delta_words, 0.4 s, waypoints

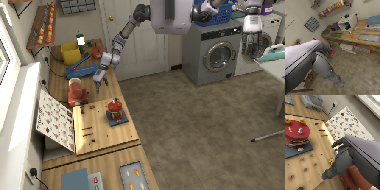R -364 940 1406, 0 100 1, -61 1 -79, 64, tips 15 -7 124, 26 101 125, 5 43 75, -11 40 66, -27 38 59. L 446 492 1017, 0 100 0, 24 0 97, 96, tips 15 12 123, 26 -105 124, 5 -106 125, -16 -106 122, -40 -102 103. Base. Camera 1127, -4 59 81, 100 7 0

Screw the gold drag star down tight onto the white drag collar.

R left 42 down 47 near 6 tipnear 1 cw 2 tipleft 1 close 24t500518500i498485501m500500500r500500500l500500500 B500500500
